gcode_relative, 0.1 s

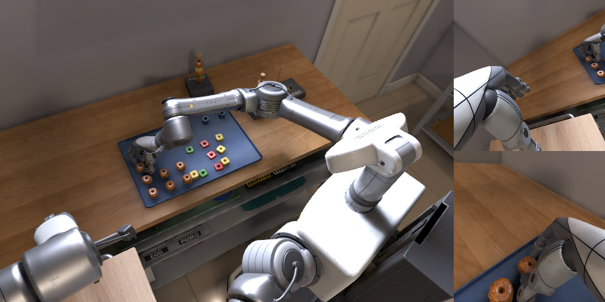R 638 227 15, -7 34 -94, 98 21 0, 15, tips 16 29 122, 18 72 124, 7 47 79, -11 43 70. L 359 505 324, 0 0 -100, -100 0 0, 104, tips 9 10 133, 25 -112 135, 6 -113 135, -11 -113 131. Camera 33 485 967, 39 -45 -80, -69 -72 6

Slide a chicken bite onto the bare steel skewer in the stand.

T1 G91 G1 X-0.5 Y-0.1 Z2.9 A0.0 B0.0 C0.0 S0.0
